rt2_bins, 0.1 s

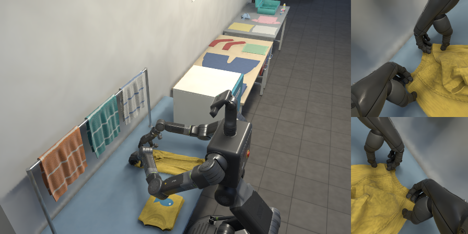R 614 -150 18, 2 6 -100, 82 56 5, 29, tips 15 25 124, 21 69 125, 4 70 125, -13 69 122, -28 71 109. L 594 -10 19, 4 -5 -100, -94 34 -5, 29, tips 15 -25 124, 21 -68 125, 4 -70 125, -12 -68 121, -28 -70 110. Base. Camera -255 1216 1439, 34 -74 -58, -91 -41 -2

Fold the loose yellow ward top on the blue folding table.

0 128 128 128 128 128 128 255 129 134 125 128 124 127 128 125 127 128 127 128 128 127 128 128 128 128 128 128 128 255 129 124 126 128 131 127 128 130 128 128 128 128 128 128 128 128 128 128
